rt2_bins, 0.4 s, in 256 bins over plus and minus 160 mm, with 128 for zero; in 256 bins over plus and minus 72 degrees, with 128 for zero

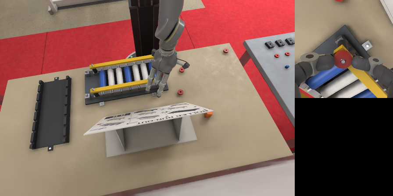R 563 23 943, 3 -2 -100, 79 -61 3, 25, tips 0 -26 158, 30 95 176, 0 22 160, -30 100 175. Base. Camera 988 -84 1594, -44 2 -90, 11 99 -3

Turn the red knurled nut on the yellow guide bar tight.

0 129 129 129 124 122 209 200 128 124 128 128 128 128 128 131 128 128 128 128 128 128 128
